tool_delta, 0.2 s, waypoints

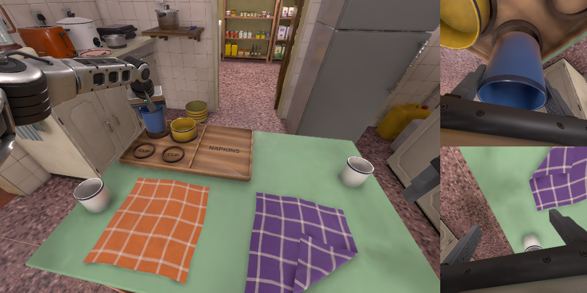R 384 253 145, 0 100 0, -95 0 31, 110. L -267 356 595, -11 92 37, -96 0 -28, 84. Base. Camera 452, 0 67 75, 100 0 0

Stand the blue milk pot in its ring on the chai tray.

R500500500 L502499504500500500490 B500500500
